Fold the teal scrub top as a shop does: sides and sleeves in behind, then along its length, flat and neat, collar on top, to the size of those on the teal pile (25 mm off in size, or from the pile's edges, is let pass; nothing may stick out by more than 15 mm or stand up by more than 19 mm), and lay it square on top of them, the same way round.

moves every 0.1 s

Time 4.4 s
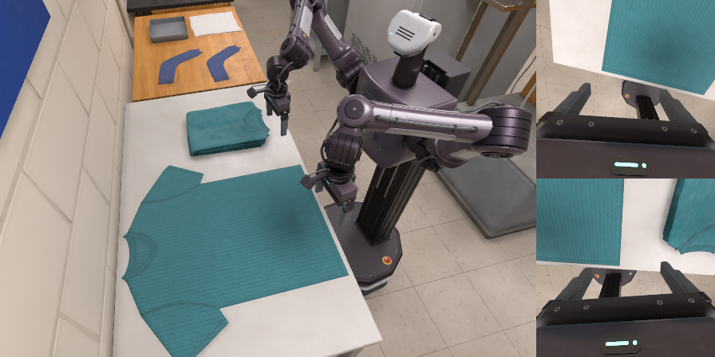C550 R503692475500600500461500592110e530614545 L536678373500600500461500592110e611609370

R501499501 L501499501
R501497501 L501497501
R501491500e499492498 L501491501e497492500
R501484500e498483498 L501483500e498483500
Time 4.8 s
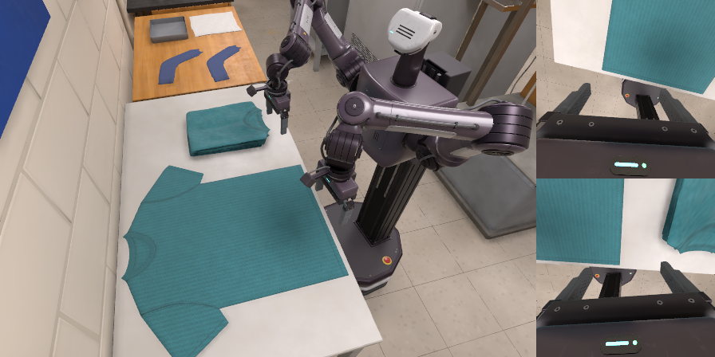C550 R503689474500600500461500592110e530613545 L536675373500600500461500592110e611608371

R501477501e499478498 L501477500e498478501
R502473501e501478498 L502473501e497477503
R501476501e500479498 L501476501e497479502
R501479501e499480498 L501479501e497480501
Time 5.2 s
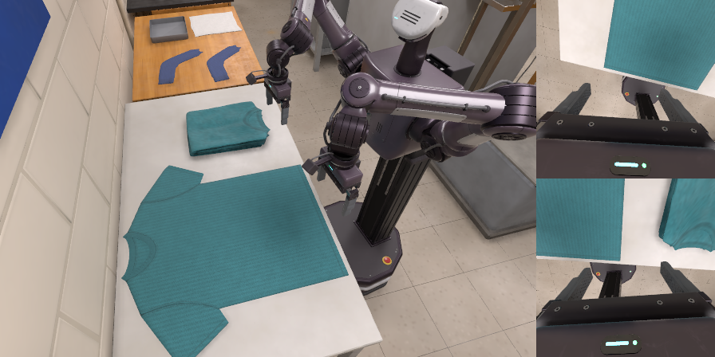C550 R503678475500600500461500592110e531603545 L536664373500600500461500592110e611598371

R501481501e498480498 L501481501e497480500
R501480500e499479498 L501480501e497479500
R501479500e499479498 L501479501e497480500
R501480501e498480498 L502480500e497481500
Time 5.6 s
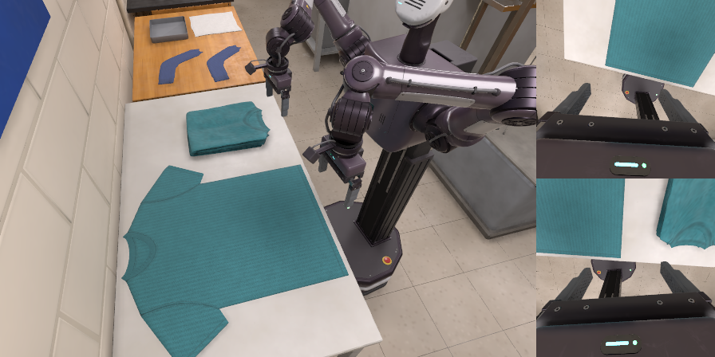C550 R503669474500600500461500592110e531594545 L536655373500600500461500592110e611589371

R501486501e497482499 L502485500e498483497
R501494501e497490498 L501493501e497490497
hold
hold
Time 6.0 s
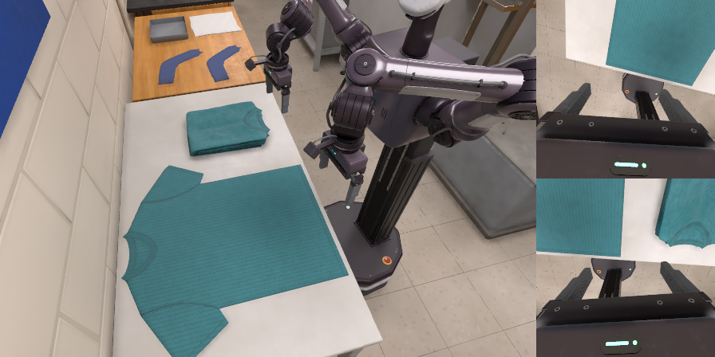C550 R503667475500600500461500592110e530589545 L536653373500600500461500592110e611584370

hold
hold
hold
B500500504
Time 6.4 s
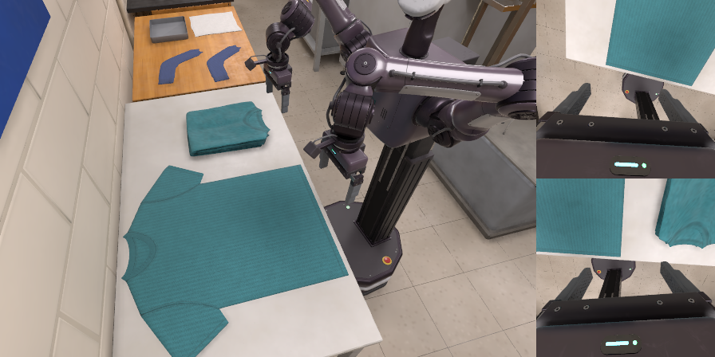C550 R503667475500600500461500592110e530589545 L536653373500600500461500592110e611584370

B500500511
R501499500 B500500520
B500500529
B500500538
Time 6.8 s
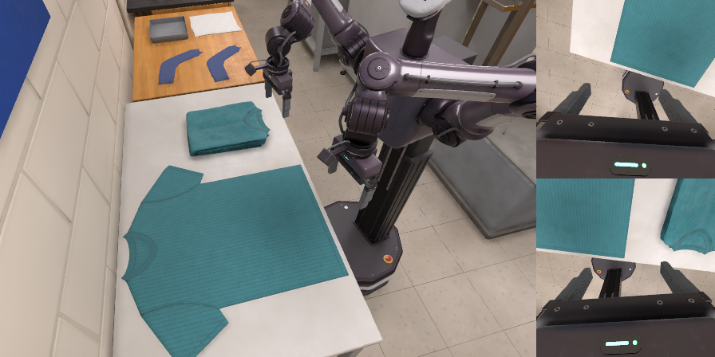C550 R503667467500600500455500589110e526589540 L543653368500600500454500589110e617584370

B500500545
B500500552
B500500558
B500500564
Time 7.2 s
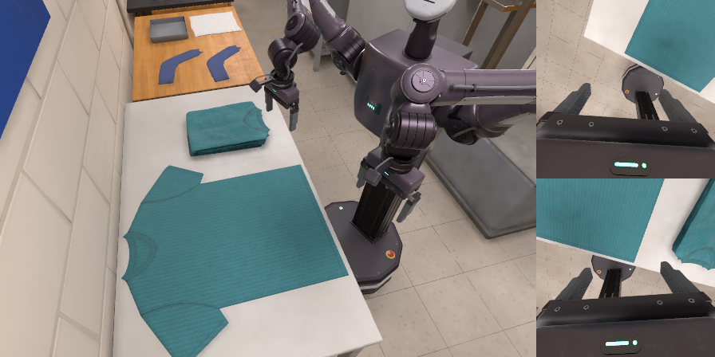C550 R506667448500600500440500580110e517589526 L562653358500600500440500580110e634584372

B500500569
B500500574
B500500577
B500500579
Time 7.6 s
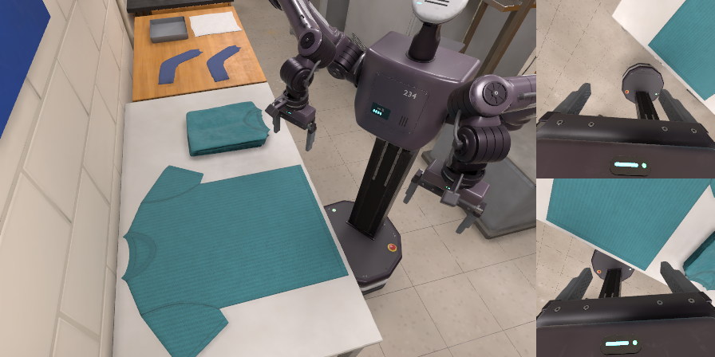C550 R515667424500600500424500565110e508589503 L590653349500600500423500564110e656584379

B500500580
B500500580
B500500580
B500500579
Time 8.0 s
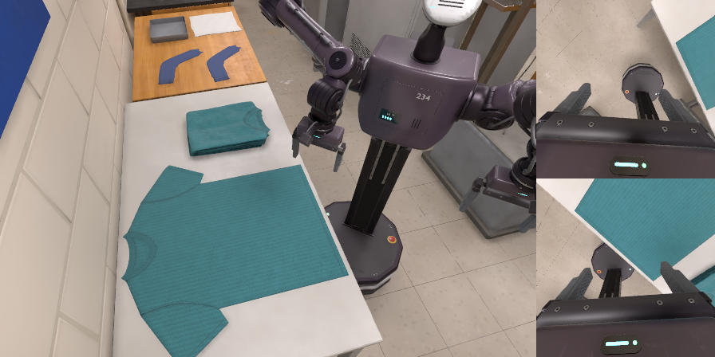C550 R530667401500600500410500544110e504589476 L622653347500600500410500543110e678584393

B500500576
B500500572
B500500568
B500500563
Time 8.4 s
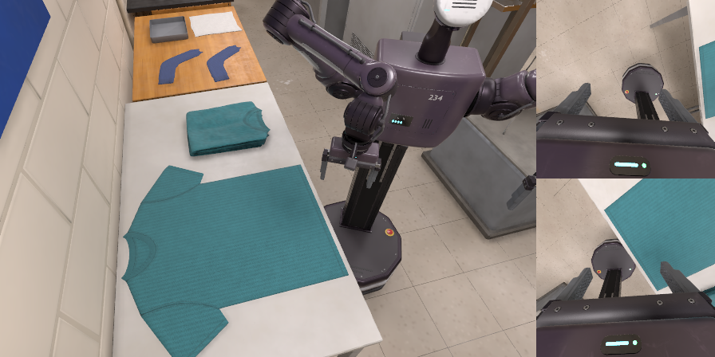C550 R548667385500600500403500523110e507589452 L650653352500600500403500523110e695584409

B500500557
B500500550
B500500543
B500500535
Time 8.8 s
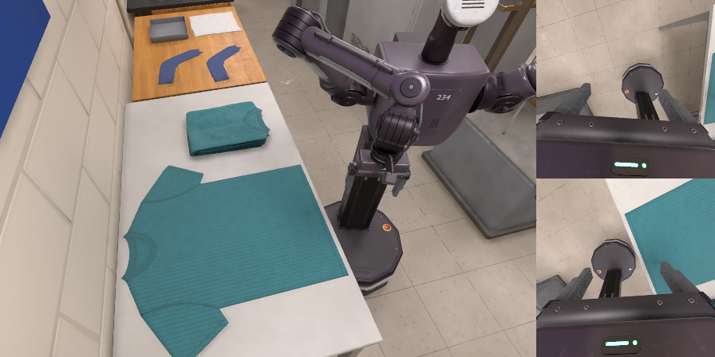C550 R562667376500600500400500508110e512589435 L667653359500600500400500508110e704584423

B500500527
B500500518
B500500510
hold
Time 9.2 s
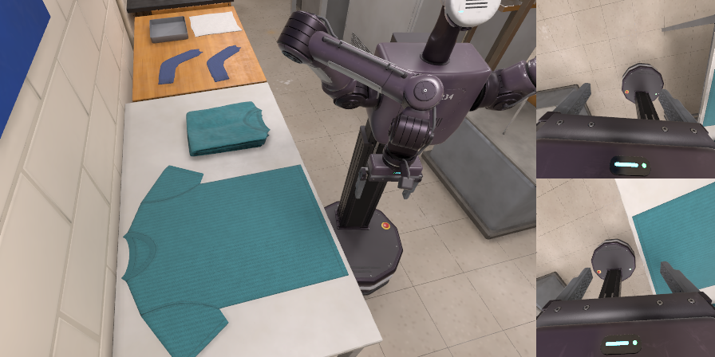C550 R567667374500600500400500504110e515589429 L673653361500600500400500503110e707584429

hold
hold
hold
hold
B500499500
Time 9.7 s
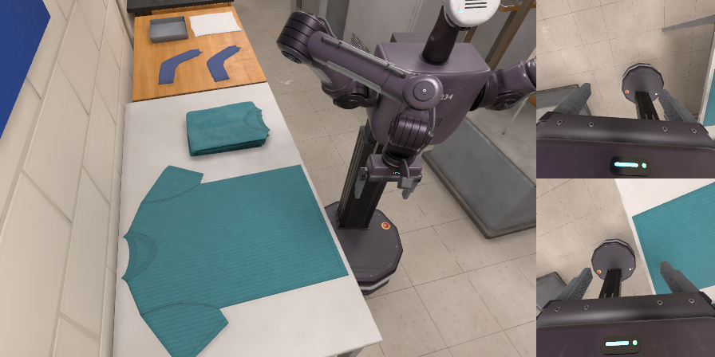C550 R567667374500600500400500504110e515589429 L673653361500600500400500503110e707584429

B502493501
B506481502
B510468503
B514457504
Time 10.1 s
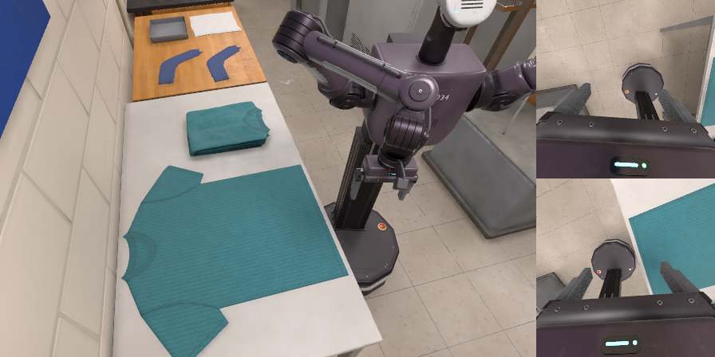C550 R562666372499600500400499503110e507589426 L668653360499600500400499503110e700584427

B516450504
B517446504
B517446505
B516450505
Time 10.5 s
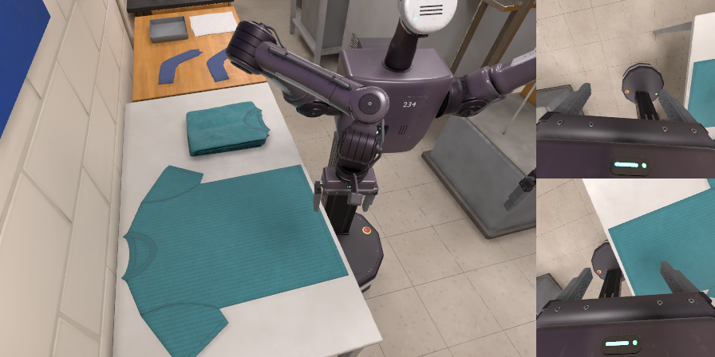C550 R537667364500600500400500502110e484589418 L643653353500600500400500501110e677584421

B513458504
B510468503
B506480502
hold
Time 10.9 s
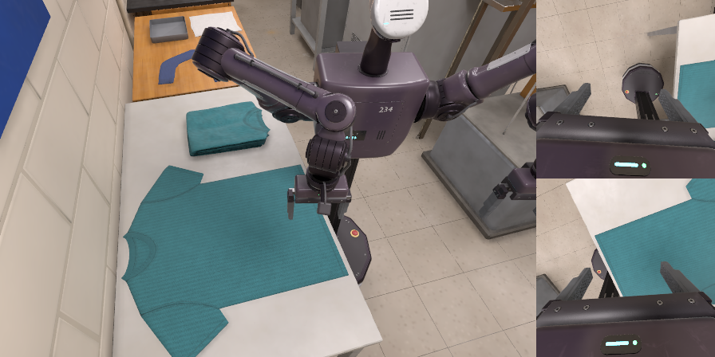C550 R523667359501600500400501501110e470589413 L629652349500600500400500500110e663584418

hold
hold
hold
hold
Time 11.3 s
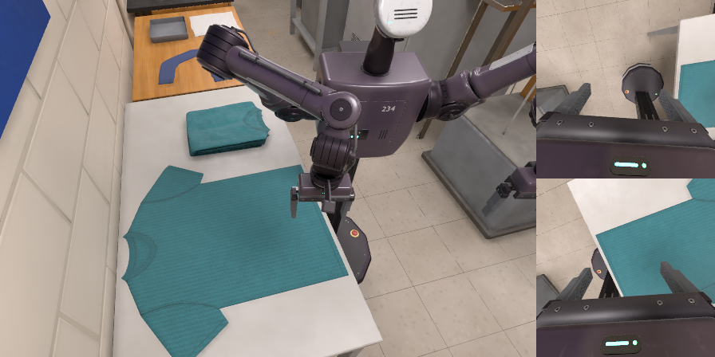C550 R525667360500600500400500501110e470589413 L631653350500600500400500500110e663584418

hold
hold
hold
hold
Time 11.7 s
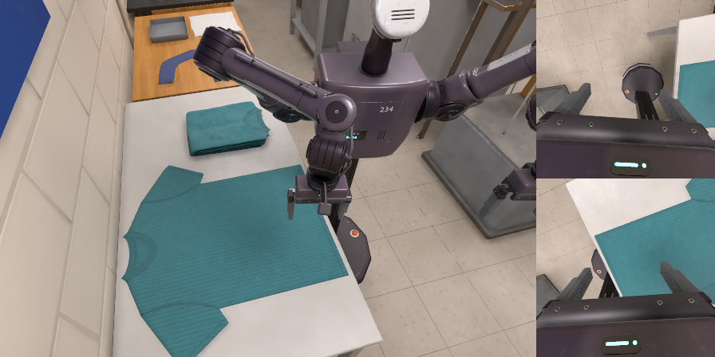C550 R524667359500600500400500501110e470589413 L630653349500600500400500500110e663584418

hold
hold
R500500501
R502500501500499499500
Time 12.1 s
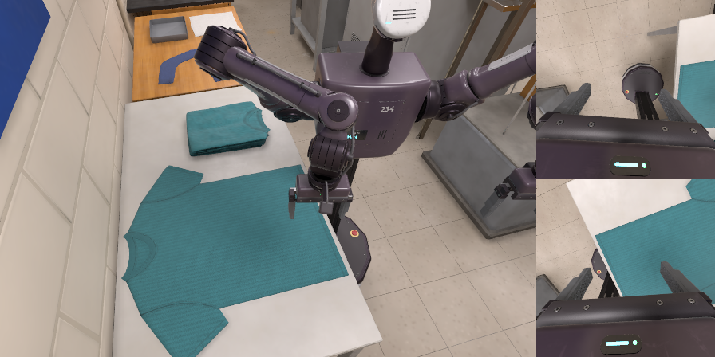C550 R524667359500600500400500501110e470589413 L630653350500600500400500500110e663584418

R505501501500497499500
R508501501500496499500e501504492
R510501502500495498500e500507490
R513501502500493497500e499507490
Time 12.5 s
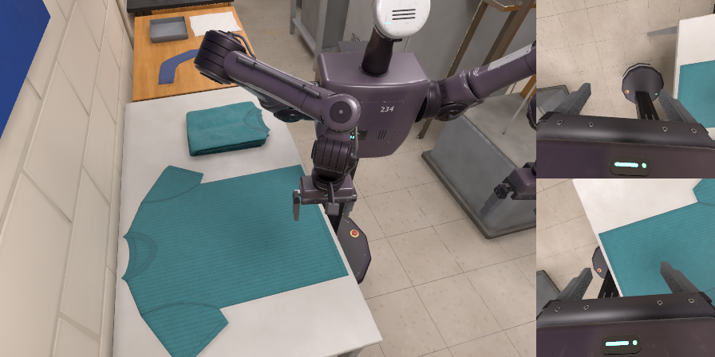C550 R528668359502600501400502495110e470591410 L630653350500600500400500500110e663584418

R515501501500492496500e500508489
R517501502500491495500e499510487
R520501503500490495500e499511486
R522500503499489494500e499513485
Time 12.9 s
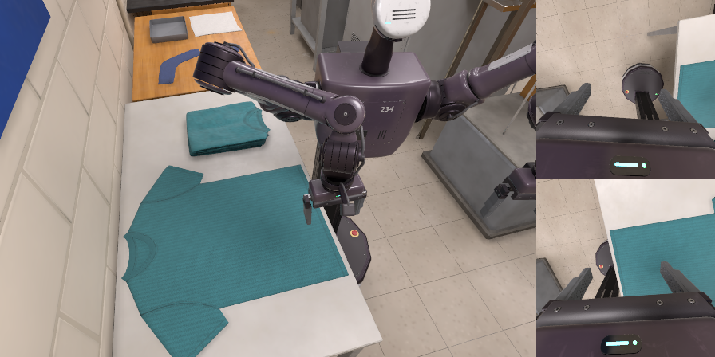C550 R535668360509600501402509481110e469594405 L630652350500600500400500500110e663584418

R524500503499489493500e498515485
R524499503499488492500e498517484
R525497504499488491500e498519484
R526495504499488490500e497521484
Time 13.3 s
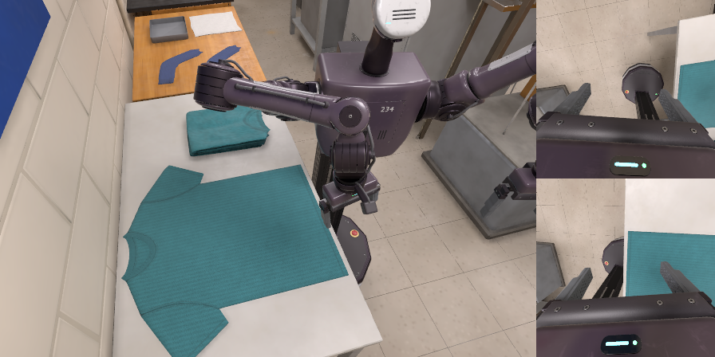C550 R546668360520598502409520464110e468602399 L630653350500600500400500500110e663584418

R526493504498488489500e497522484
R525491503498488488500e496524485
R524489503497488487500e496527486
R523487502496488486500e495529487
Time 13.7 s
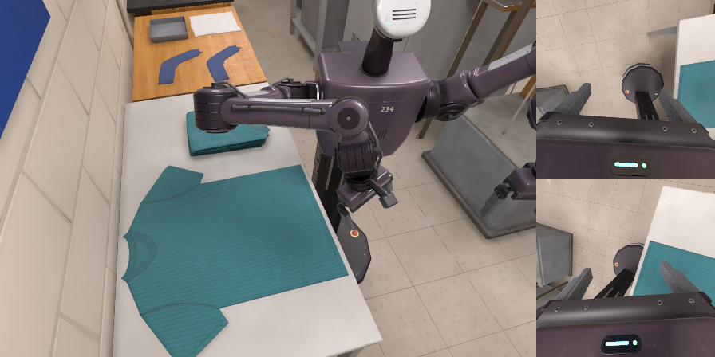C550 R558664361537593504422533447110e466612393 L630653350500600500400500500110e663584418

R520484500496490485500e495530489
R517482498496491484500e494532491
R514480496495492484500e495532492
R510478494494494483500e494533495
